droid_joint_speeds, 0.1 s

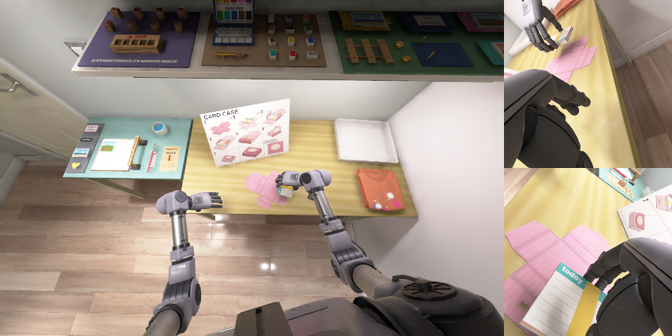R joints -2 11 90 45 -70 -66, 405 -250 54, 1 1 -100, 51 86 1, 72, tips 15 3 124, 24 89 125, 5 90 125, -15 90 122, -36 84 109. L joints 4 1 88 41 -91 -89, 392 164 71, 0 -5 -100, -1 100 -5, 96, tips 15 12 123, 26 -105 124, 5 -106 125, -16 -106 122, -40 -102 103. Torso joints 680. Base. Camera 215 -14 927, 36 -9 -93, -24 -97 0

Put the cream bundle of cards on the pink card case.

[0.00, -0.65, -0.05, -0.79, 0.32, 0.39, 0.41, 0.000, 0.000, 0.000, 0.000, 0.000, 0.000, 0.000, 0.000, 0.000, 0.000, 0.000, 0.000, 0.000, 0.000, 0.000, 0.00, -0.01, 0.00, 0.00, 0.00, 0.00, 0.00, 0.000, 0.000, 0.000, 0.000, 0.000, 0.000, 0.000, 0.000, 0.000, 0.000, 0.000, 0.000, 0.000, 0.000, 0.000, 0.000, 0.000, 0.000, 0.00]
